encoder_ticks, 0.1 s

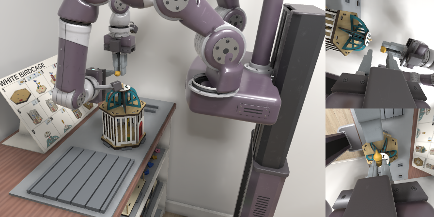R joints -32 16 31 91 0 41 -58, 397 20 304, 1 0 -100, 100 0 1, 12. L joints 21 48 21 100 -113 -84 101, 400 101 300, -1 -98 -18, 1 -18 98, 39. Torso joints 869. Base. Camera 29 847 625, 22 -86 -46, -96 -27 4
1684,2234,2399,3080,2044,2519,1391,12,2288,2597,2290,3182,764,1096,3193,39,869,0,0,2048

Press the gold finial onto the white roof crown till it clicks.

1685,2234,2400,3081,2044,2519,1391,0,2287,2597,2290,3182,765,1096,3194,39,869,0,0,2048
